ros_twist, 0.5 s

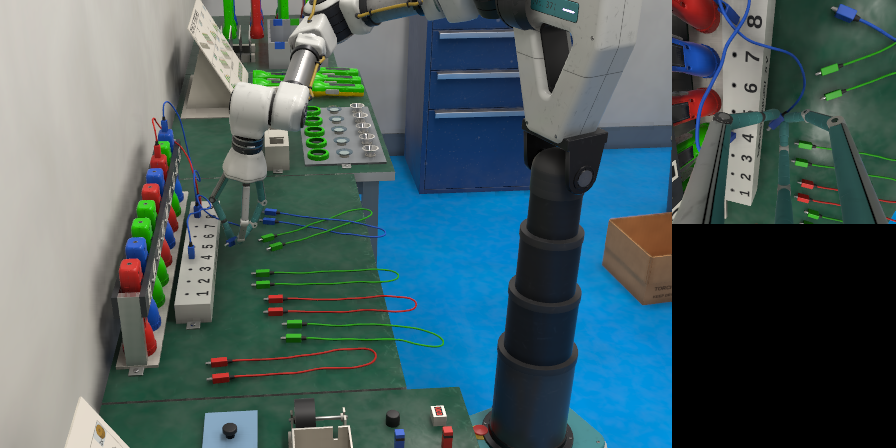R 522 -338 54, 10 -13 -99, -70 69 -16, 6, tips 0 -13 199, 4 4 197, -7 4 197. Base. Camera 1041 1111 863, -41 -79 -45, -89 46 0

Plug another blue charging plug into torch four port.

twist: {linear: {x: 0.014, y: -0.015, z: 0.242}, angular: {x: -0.03, y: 0.06, z: 0.39}}
gripper: {position: 0.006}
thumb: {thumb_x: 0.000, thumb_y: 0.002, thumb_z: -0.002}
index: {index_x: 0.004, index_y: 0.000, index_z: 0.000}
middle: {middle_x: 0.000, middle_y: 0.000, middle_z: 0.000}
cmd_vel: {linear: {x: 0.000, y: 0.000}, angular: {z: 0.000}}
